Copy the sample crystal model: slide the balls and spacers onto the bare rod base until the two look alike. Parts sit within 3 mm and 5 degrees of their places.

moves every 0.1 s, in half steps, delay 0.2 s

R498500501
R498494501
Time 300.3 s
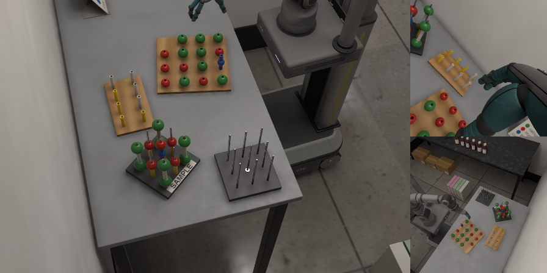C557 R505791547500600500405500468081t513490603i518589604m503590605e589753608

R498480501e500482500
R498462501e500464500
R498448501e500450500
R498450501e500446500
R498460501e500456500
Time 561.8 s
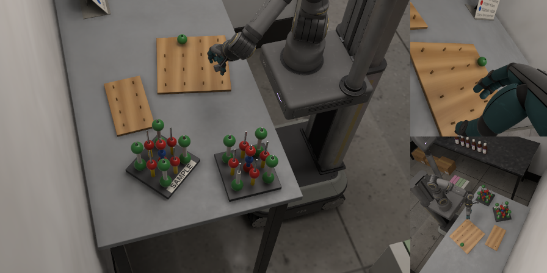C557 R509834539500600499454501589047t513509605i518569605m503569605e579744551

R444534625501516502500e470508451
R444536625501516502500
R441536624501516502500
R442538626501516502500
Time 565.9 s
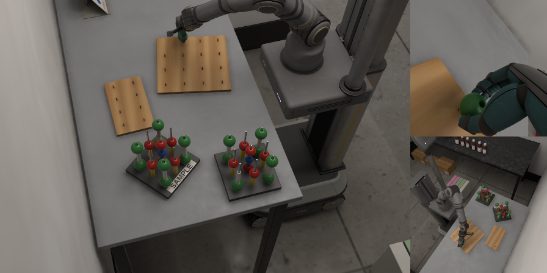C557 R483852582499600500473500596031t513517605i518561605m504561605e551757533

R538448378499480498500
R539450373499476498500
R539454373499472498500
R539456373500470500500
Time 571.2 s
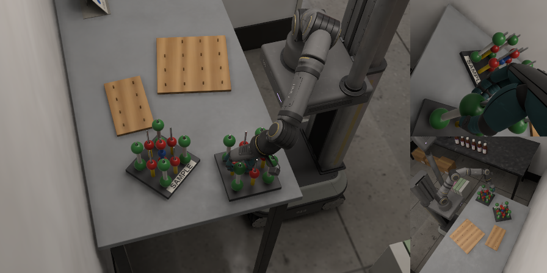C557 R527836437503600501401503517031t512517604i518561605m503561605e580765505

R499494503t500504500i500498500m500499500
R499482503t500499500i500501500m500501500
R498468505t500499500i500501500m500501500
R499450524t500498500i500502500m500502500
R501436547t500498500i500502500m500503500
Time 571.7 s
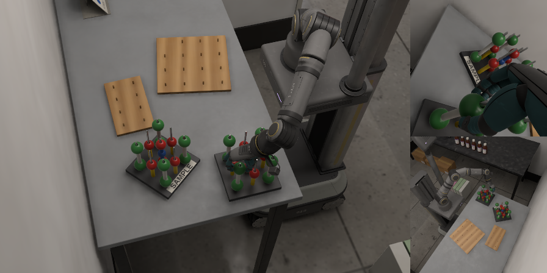C557 R527834437503600501401503517034t512516605i518562605m503562606e580764505

R502430577t500496500i500504500m500504500
R504430597501500502500t500497500
R505436612
R505442618i500502500m501502500
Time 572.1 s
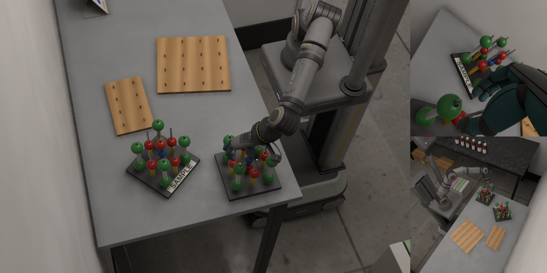C557 R527824445503600500401503517040t512513605i518565605m503565606e582755516

R505450623501502502500t500494500i500507500m501507500
R504456625t500488500i500512500m500512500
R504464627t500487500i500513500m500512500
R503472628503500501500
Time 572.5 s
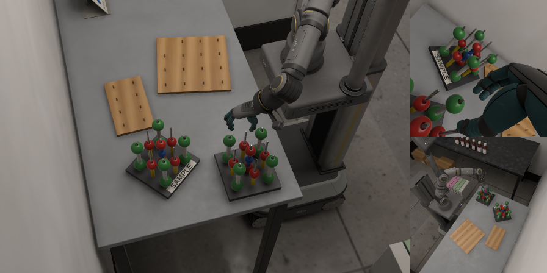C557 R528813468501600500401502517053t512507605i518572606m504572606e583745536

R503484619
R503494606503500501500i500501500
R502502583e491508583
R502506559
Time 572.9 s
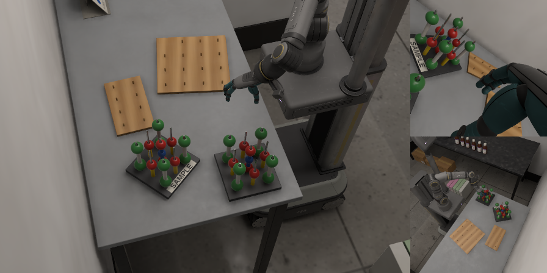C557 R529810488501600500401501517070t512498605i518581605m503580606e582743557

R500506534
hold
hold
hold
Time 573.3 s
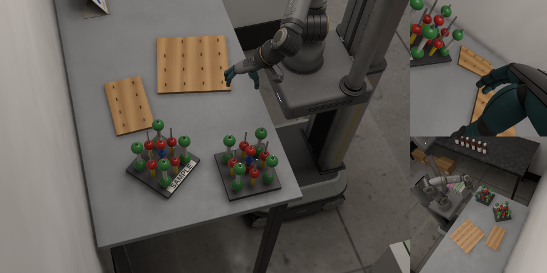C557 R530811495501600500401500517070t512498605i518581605m503580606e581744565

hold
hold
hold
hold
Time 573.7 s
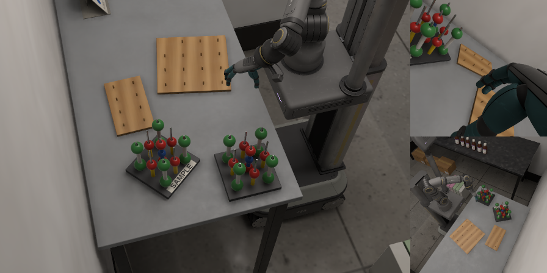C557 R530811496501600501401500517070t512498605i518581605m503580606e581744565

hold
hold
hold
hold
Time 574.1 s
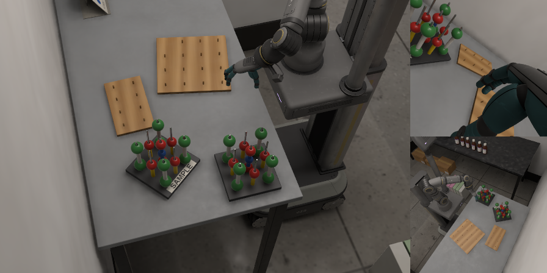C557 R530811495501600501401500517070t512498605i518581605m503580606e581744565

done
